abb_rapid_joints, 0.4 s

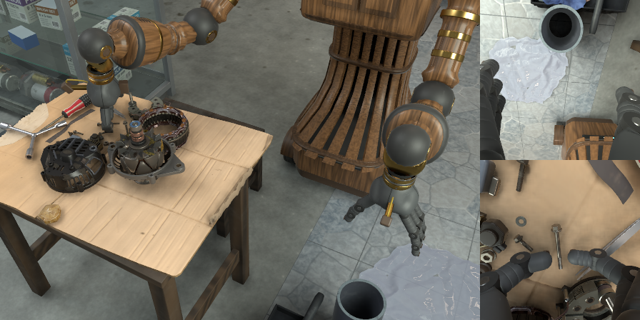R joints 37 24 72 13 -111 133, 609 -469 506, -4 -12 -99, -80 -59 10, 16, tips 0 -18 129, 23 102 130, 0 16 131, -23 101 130. L joints 26 0 88 0 -114 90, 579 237 456, 0 0 -100, 0 -100 0, 126, tips 0 76 145, 23 -74 147, 0 -74 147, -23 -74 147. Torso joints 376. Camera 1271 287 1242, -64 -37 -68, -48 88 -2
T_ROB_R: MoveAbsJ [37.2,24.4,71.6,12.9,-111.4,133.0], vmax, fine, tool0;
T_ROB_R: g_MoveTo 15.5;
T_ROB_R: Set_thumb [0.0,-17.5,128.6];
T_ROB_R: Set_index [23.0,102.3,129.5];
T_ROB_R: Set_middle [0.0,15.7,130.6];
T_ROB_R: Set_ring [-23.0,101.2,130.3];
T_ROB_L: MoveAbsJ [25.8,0.0,88.3,0.0,-114.0,90.0], vmax, fine, tool0;
T_ROB_L: g_MoveTo 126.1;
T_ROB_L: Set_thumb [0.0,75.8,144.9];
T_ROB_L: Set_index [23.0,-74.1,146.5];
T_ROB_L: Set_middle [0.0,-74.1,146.5];
T_ROB_L: Set_ring [-23.0,-74.1,146.5];
Set_torso [375.8];

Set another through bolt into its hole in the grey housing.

T_ROB_R: MoveAbsJ [39.8,24.9,67.4,12.4,-109.8,131.4], vmax, fine, tool0;
T_ROB_R: g_MoveTo 16.2;
T_ROB_R: Set_thumb [0.0,-17.0,128.7];
T_ROB_R: Set_index [23.0,102.3,129.7];
T_ROB_R: Set_middle [0.0,16.4,130.6];
T_ROB_R: Set_ring [-23.0,102.4,129.0];
